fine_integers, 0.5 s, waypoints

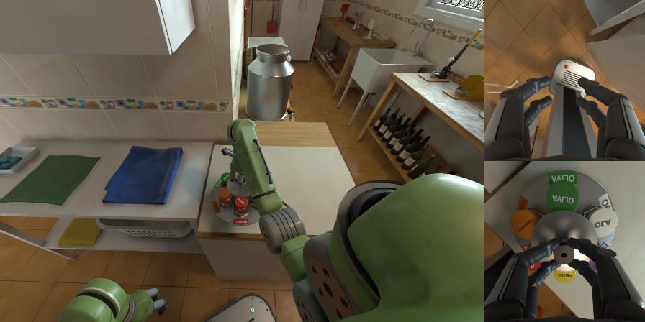R 510 -241 133, 0 0 -100, 53 -85 0, 9, tips 19 -14 146, 18 12 146, -18 12 146, -18 -12 146. L 243 188 75, 0 0 -100, 36 -93 0, 40, tips 18 28 147, 18 -28 146, -18 -28 146, -18 28 147. Base. Camera 102 -36 745, 61 -30 -74, -45 -89 0
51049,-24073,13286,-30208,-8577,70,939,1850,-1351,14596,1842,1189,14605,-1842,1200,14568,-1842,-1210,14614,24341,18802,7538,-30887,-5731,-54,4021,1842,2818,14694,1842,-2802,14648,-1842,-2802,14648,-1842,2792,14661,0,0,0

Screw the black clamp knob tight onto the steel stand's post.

51019,-24031,13338,-30031,-9158,97,1507,1881,-1691,14628,1842,1499,14642,-1842,1545,14602,-1842,-1531,14655,24366,18787,7541,-30889,-5732,-51,3970,1842,2818,14698,1842,-2763,14668,-1842,-2762,14668,-1842,2823,14668,10,12,1
